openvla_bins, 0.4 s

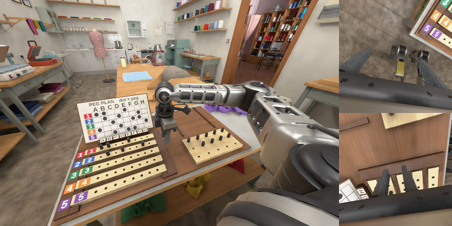R -17 106 491, -1 84 54, 36 51 -78, 28. L -357 204 149, 0 84 55, 81 -32 49, 110. Base. Head -36 33. Camera 435, 0 -84 -55

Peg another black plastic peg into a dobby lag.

200 128 128 128 128 128 65 128 128 128 128 128 128 255 128 128 128 128 128
